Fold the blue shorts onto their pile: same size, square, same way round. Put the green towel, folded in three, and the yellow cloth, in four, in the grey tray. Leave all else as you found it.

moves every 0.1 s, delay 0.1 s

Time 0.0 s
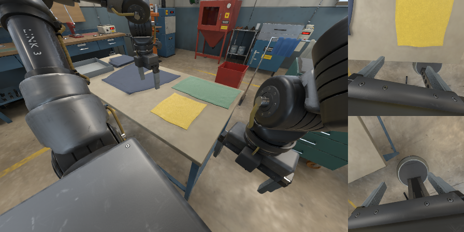C543 R544579278500600500568500427110e587486236 L473566372500600500568500427110e424487332 E548543

hold
E510498
E535493
E568486
E598479
E615476
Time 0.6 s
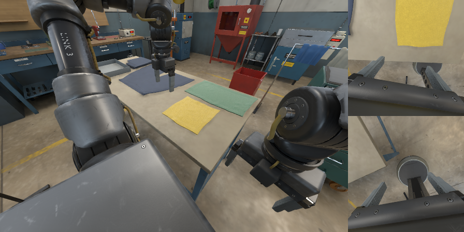C540 R554581268500600500550500414110e587487217 L507567374500600500550500413110e450488346 E560540

E612477
E590481
E556488
hold
hold
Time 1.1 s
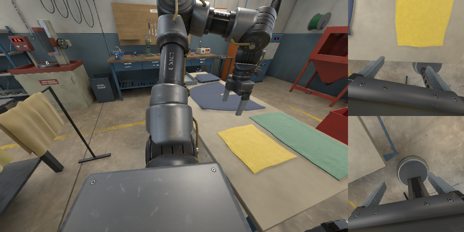C535 R567583241500600500509500400110e576489181 L569569358500600500509500400110e506491356 E585535

hold
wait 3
E497500
E483501
E456503
E423505
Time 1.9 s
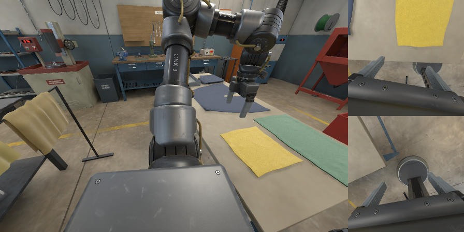C535 R567583242500600500510500400110e576489182 L568569358500600500510500400110e505491356 E585535

E392508
E367509
E351510
E345510
E352510
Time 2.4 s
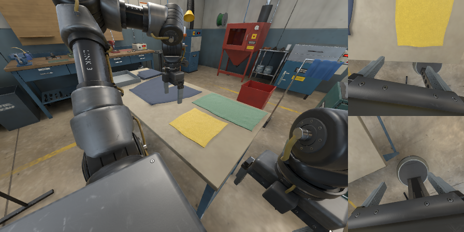C537 R544582277500600500567500426110e587488234 L475568371500600500567500426110e426489332 E548538

E369509
E395507
E429505
hold
hold
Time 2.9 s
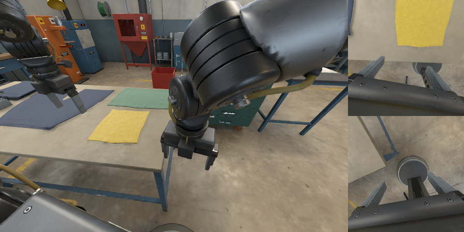C540 R508581291500600500597500477110e567487280 L397567330500600500597500477110e379488270 E514540

hold
hold
hold
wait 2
B500500501
B500500506
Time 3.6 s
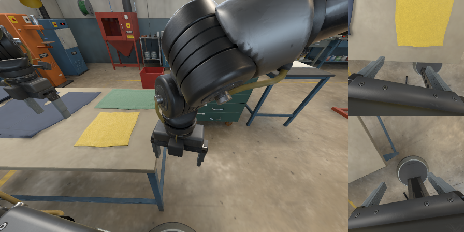C540 R505581292500600500598500481110e565487282 L394567326500600500598500480110e377488265 E512540

B500500512
B500500519
B500500525
L499500499 B500500532
B500500538
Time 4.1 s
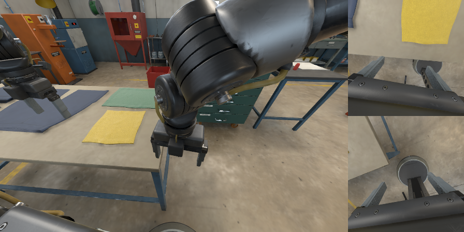C540 R505581292500600499598500481110e565487282 L394567326500600500598500480110e377488265 E512540

B500500544
B500500549
B500500553
L500500499 B500500559
B500500563
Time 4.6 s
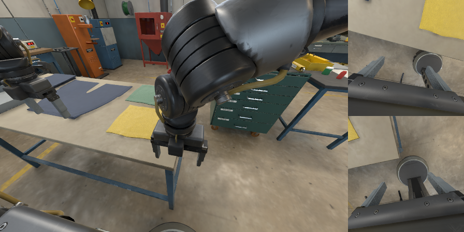C540 R505581292500600499598500481110e566487281 L394567326500600500598500480110e378488268 E512540

R499500499 B500500568
B500500571
B500500575
L499499499 B500500579
B500500581
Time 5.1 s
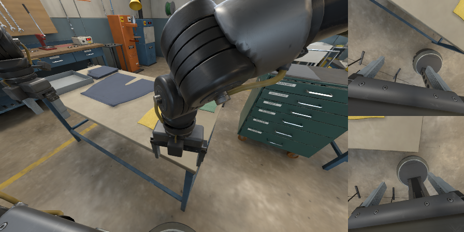C540 R505581291500600499598500480110e565487282 L394567326500600500598500480110e377489265 E512540

B500500584
B500500585
B500500585
B500500587
B500500589
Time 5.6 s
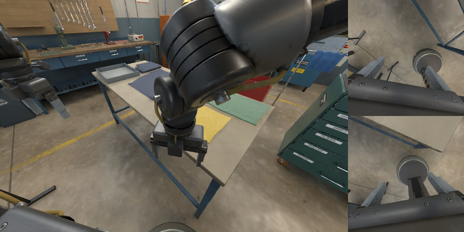C540 R505581291500600499598500481110e565487282 L393567326500600500598500480110e377489265 E512540

B500500588
B500500586
B500500584
B500500584
B500500582
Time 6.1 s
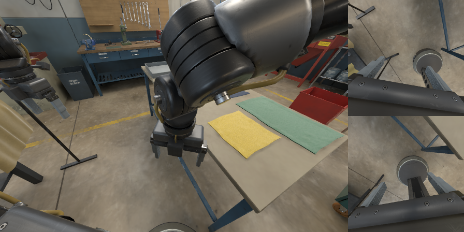C540 R505581291500600499598500481110e565487282 L393567326500600500598500480110e377489265 E512540

B500500578
B500500575
L501500500 B500500572
B500500569
B500500563
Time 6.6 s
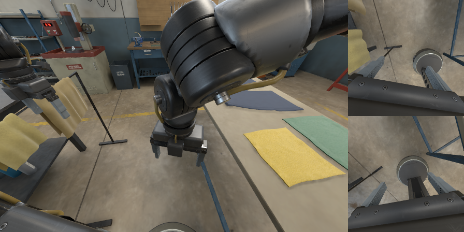C540 R505581291500600499598500481110e565487282 L393567326500600500598500480110e377489265 E512540

B500500560
L501499500 B500500555
B500500549
B500500543
L501500500 B500500538
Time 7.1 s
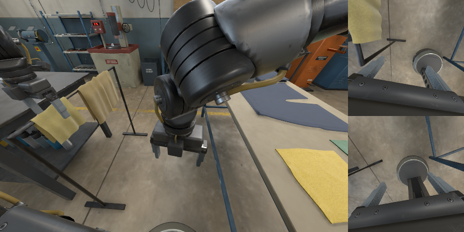C540 R505581291500600499598500481110e565487283 L394567326500600500598500480110e377489265 E512540

L501500501 B500500532
R501500500 B500500526
B500500519
B500500513
L502500500 B500500507
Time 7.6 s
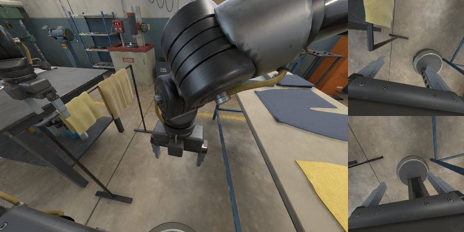C540 R505581291500600500598500481110e565487282 L394567326500600500598500480110e377488265 E512540

R501499500
hold
hold
L500499500
R500500500
hold
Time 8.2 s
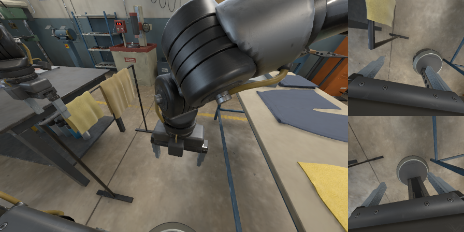C540 R505581291500600499598500481110e565487282 L394567326500600500598500480110e377488265 E512540

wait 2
B503500500
B507500500
B511500500
B516500499
B520500499
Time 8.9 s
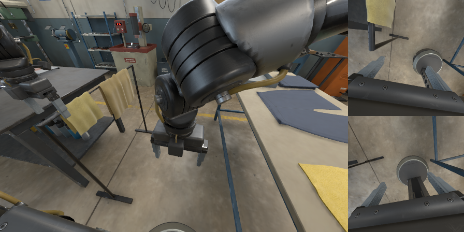C540 R505581292500600500598500481110e565487284 L394567326500600500598500480110e378488267 E512540

B525500499
B529500498
B533500498
B537500498
B542500498
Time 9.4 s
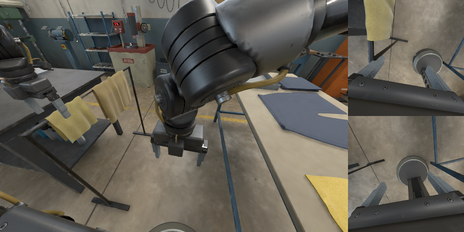C540 R505581292500600500598500481110e565487285 L394567326500600500598500480110e378488268 E512540

B546500498
B549500497
B552500497
B555500497
B559500497
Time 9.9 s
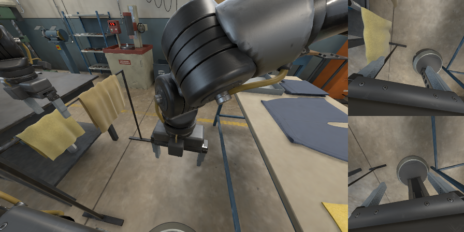C540 R505581292500600500598500481110e566487285 L394567326500600500598500480110e378488269 E512540

B562500497
B564500497
B567500496
B568500496
B570500496
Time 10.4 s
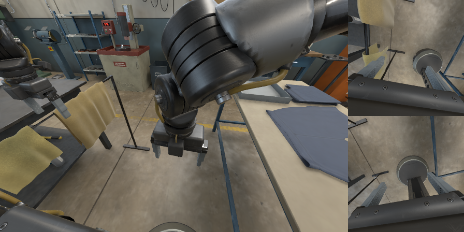C540 R505581292500600500598500481110e566487286 L394567326500600500598500480110e378488269 E512540

B572499496
B575499496
B575500498
B577500498
B577500496
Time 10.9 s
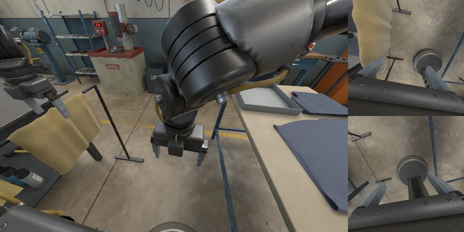C540 R505581291500600499598500481110e566487286 L394567326500600500598500480110e378488270 E512540

B577499496
B577500497
B576500497
B578500497
B577499495
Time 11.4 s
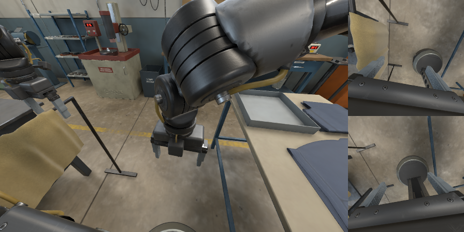C540 R505581292500600500598500481110e566487286 L394567326500600500598500480110e378488270 E512540

B576499496
B573500497
B571500498
B570500497
B569500496
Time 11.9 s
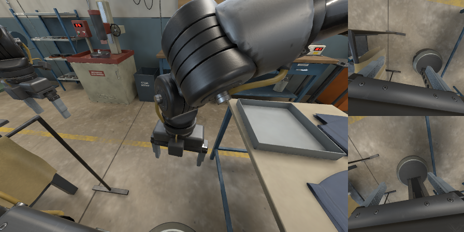C540 R505581292500600499598500481110e566487286 L394567326500600500598500480110e378488269 E512540

B566500497
B563500496
B560500497
B558499497
B555499497
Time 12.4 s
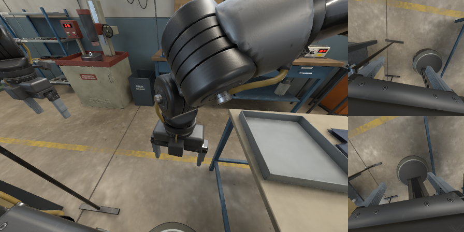C540 R505581291500600499598500481110e566487285 L394567326500600500598500480110e378488269 E512540

B551500498
B548500500
B544500498
B540500498
B536500498
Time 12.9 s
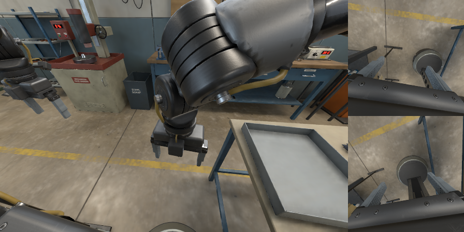C540 R505581291500600499598500481110e565487284 L394567326500600500598500480110e378488267 E512540

B532500498
B528500498
B524500499
B519500499
B514500499
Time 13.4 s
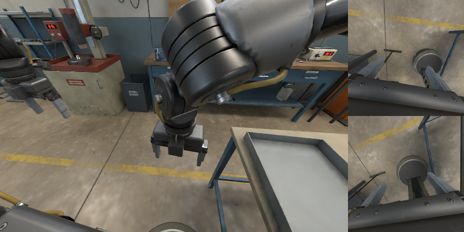C540 R505581291500600499598500481110e565487283 L394567326500600500598500480110e378488266 E512540

B510500500
B506500500
B502500499
B500500494
B500500487
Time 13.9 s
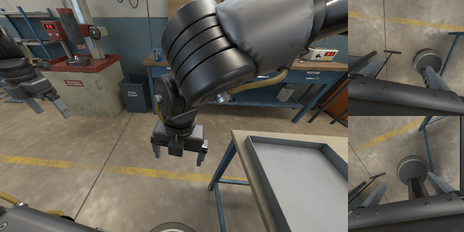C540 R505581291500600499598500481110e565487282 L394567326500600500598500480110e378488266 E512540

B500500478
L502500501 B500500471
B500500464
B500500458
B500500452
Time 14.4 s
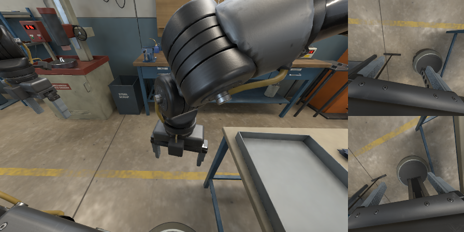C540 R505581291500600499598500481110e566487281 L394567326500600500598500480110e378488267 E512540

R501500500 L501499500 B500500445
R502500500 B500500440
L501500501 B500500435
B500500430
L501500500 B500500426
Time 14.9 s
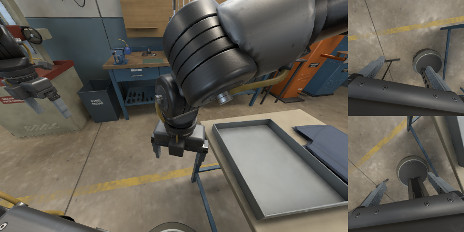C540 R506581291500600499598500481110e567487281 L394567327500600500598500480110e379488269 E512540

L501499500 B500500422
B500500420
B500500417
B500500415
B500500414
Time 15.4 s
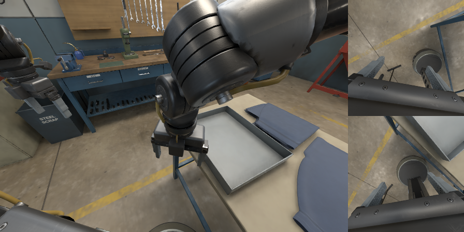C540 R506581291500600499598500481110e568487280 L394567327500600500598500480110e380488270 E512540

B500500414
B500500413
L501500500 B500500416
B500500417
B500500418
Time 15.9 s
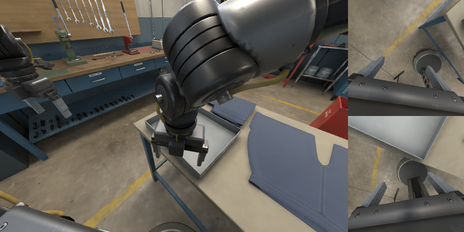C540 R506581291500600499598500481110e567487280 L394567327500600500598500480110e380488270 E512540

B500500421
B500500426
B500500430
L499499499 B500500435
B500500440
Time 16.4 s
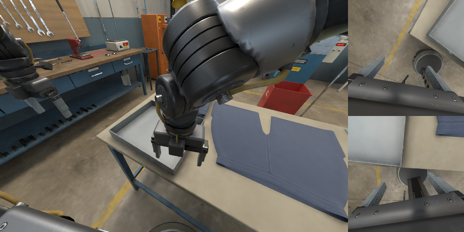C540 R506581291500600499598500481110e567487281 L394567327500600500598500480110e379488269 E512540

B500500445
L500500499 B500500452
B500500458
B500500464
B500500472
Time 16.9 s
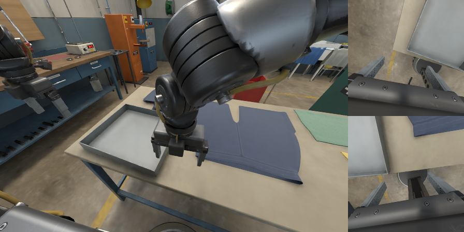C540 R506581291500600499598500481110e566487282 L394567327500600500598500480110e378488267 E512540

R499500500 L499500499 B500500478
B500500486
L499500499
hold
hold
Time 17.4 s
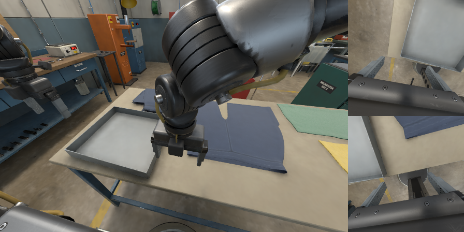C540 R505581292500600499598500481110e565487282 L394567326500600500598500480110e377488265 E512540

hold
hold
R505500500500504500460
R511501501500509500460
R518502502500514500460
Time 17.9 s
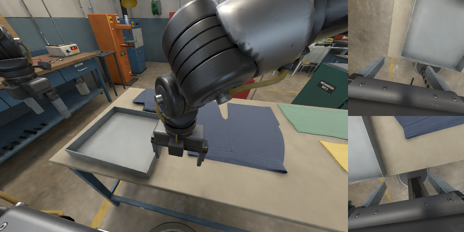C540 R506581292500600499597500477109e567487283 L394567326500600500598500480110e378488265 E512540

R522502502500518500460
R525503502500520500471
R525503502500521500500
R525503502500520500500
R525502502500520500500
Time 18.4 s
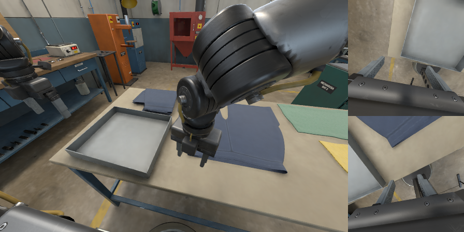C540 R518582293500600499585500448060e578489284 L394567326500600500598500480110e377488265 E512540

R525502502500520500500
R525502502500521500500
R524503503500521500500
R524503503500520500500e521501494
R525502502500520500500
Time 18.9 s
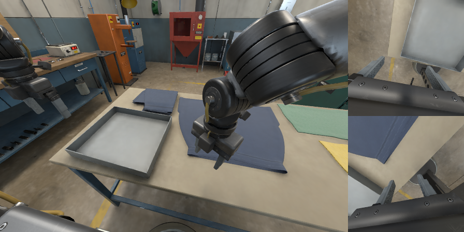C540 R530583294500600500561500421060e590491283 L394567326500600500598500480110e377488265 E512540

R525502502500520499500
R525502502500521499500
R525503502500521500500
R525503502500520500500
R525502502500520500500
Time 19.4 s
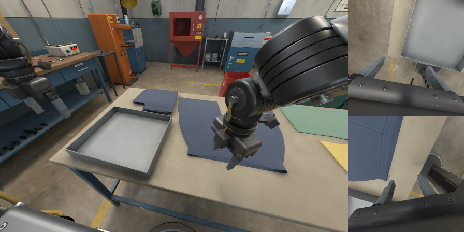C540 R542585295500600500530500404060e601493279 L394567326500600500598500480110e378488265 E512540

R524502502500520500500
R524502502500520500500
R525503502500520500500e519503490
R525503503500521499500
R525503502500521499500
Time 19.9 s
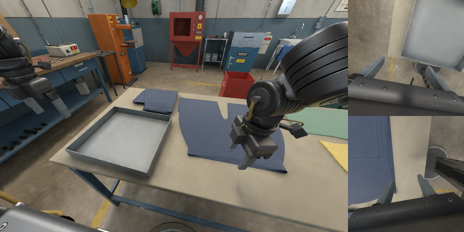C540 R555586297500600499495499400060e611495275 L394567326500600500598500480110e377488265 E512540

R525503502501520500500
R525503502501520500500
R525504502500520500500
R525504502500521500500
R525505502500520500500
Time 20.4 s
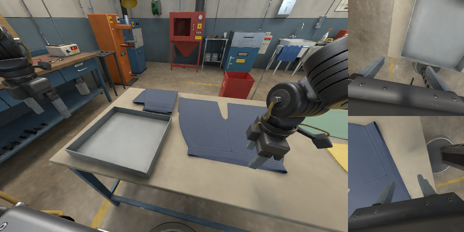C540 R567588298500600500460500408060e622499271 L394567326500600500598500480110e377488266 E512540

R525504502500520500500
R525504502500520500500e514505489
R525504503500521500500
R525505503500521499500
R525505502500520499500
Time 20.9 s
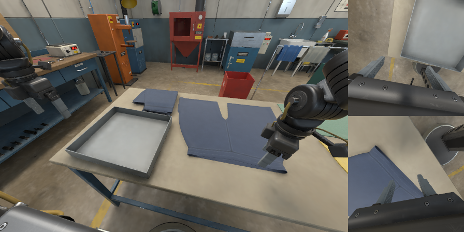C540 R580590299499600500430500428060e630503265 L394567326500600500598500480110e377488266 E512540

R525504502500520500500
R525504502500520500500
R525504502500521500500
R525505502500521500500
R525505502500520500500
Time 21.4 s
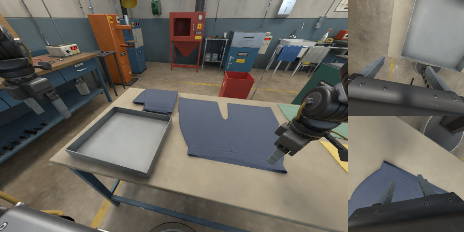C540 R592592301500600500410499457060e637508260 L394567326500600500598500480110e377488266 E512540

R524504502500520499500e510505489
R525504502500520499500e508505490
R525504502500521499500e509506490
R525504502500520500500e510508490
R525504502501520500500
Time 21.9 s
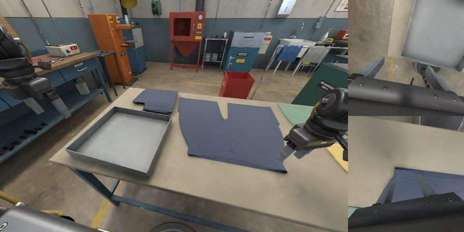C540 R605594302500600499400500492060e643511255 L394567326500600500598500480110e378488266 E512540

R524504502501520500500
R520504502500517500500
R514503502500512500500
R508502501500506499500
R503500500500502499500
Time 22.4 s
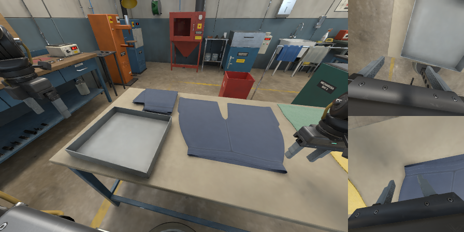C540 R614596303499600500402499519060e646515252 L394567326500600500598500480110e377488265 E512540

hold
hold
hold
hold
L499500499500501499500
L498500497500502498500
